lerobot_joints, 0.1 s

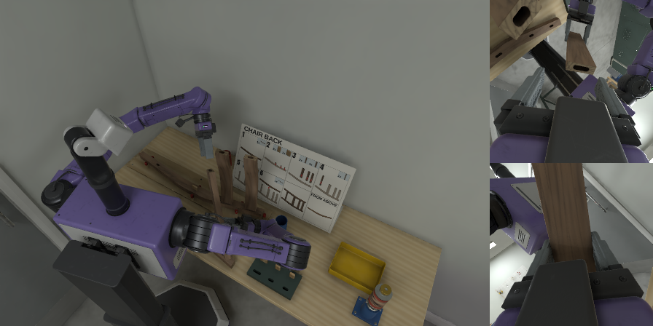R joints 30 76 98 101 138 116 45, 252 -223 262, -33 87 37, 63 49 -60, 66. L joints 98 -2 99 60 -2 -125 62, 413 -125 470, -59 -28 -76, -58 -52 63, 90. Torso joints 821. Base. Camera -341 -524 1381, 62 20 -76, 28 -96 -3
{"right_j1.pos": 30.3, "right_j2.pos": 75.7, "right_j3.pos": 97.7, "right_j4.pos": 101.2, "right_j5.pos": 138.1, "right_j6.pos": 115.7, "right_j7.pos": 44.8, "right_grip.pos": 70, "left_j1.pos": 98.1, "left_j2.pos": -1.7, "left_j3.pos": 98.8, "left_j4.pos": 59.6, "left_j5.pos": -2.3, "left_j6.pos": -125.0, "left_j7.pos": 62.0, "left_grip.pos": 96, "t1.pos": 821.3, "forward.pos": 0.0, "left.pos": 0.0, "turn_left.pos": 0.0}

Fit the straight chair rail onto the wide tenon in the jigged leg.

{"right_j1.pos": 31.1, "right_j2.pos": 73.2, "right_j3.pos": 96.8, "right_j4.pos": 101.7, "right_j5.pos": 141.9, "right_j6.pos": 113.3, "right_j7.pos": 49.7, "right_grip.pos": 59, "left_j1.pos": 98.0, "left_j2.pos": -1.6, "left_j3.pos": 98.8, "left_j4.pos": 59.7, "left_j5.pos": -2.5, "left_j6.pos": -124.9, "left_j7.pos": 61.9, "left_grip.pos": 96, "t1.pos": 822.0, "forward.pos": 0.0, "left.pos": 0.0, "turn_left.pos": 0.0}
